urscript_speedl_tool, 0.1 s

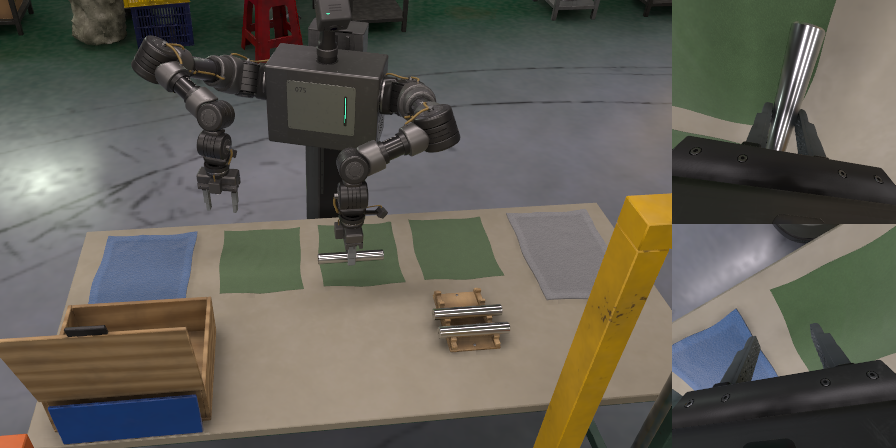R -310 1130 1468, 0 100 0, 99 0 -12, 66. L 58 1179 1317, 0 100 0, 12 0 -99, 29. Base. Camera 1259, 1 63 78, 100 -1 0

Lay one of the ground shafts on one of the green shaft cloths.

speedl(in_tool([0.001, -0.026, 0.020, 0.00, 0.00, 0.61]), a=5) # right
rq_move(109) # right
speedl(in_tool([-0.129, -0.065, 0.009, 0.00, 0.00, 0.00]), a=5) # left
rq_move(255) # left
set_base([0.000, 0.000, 0.00])
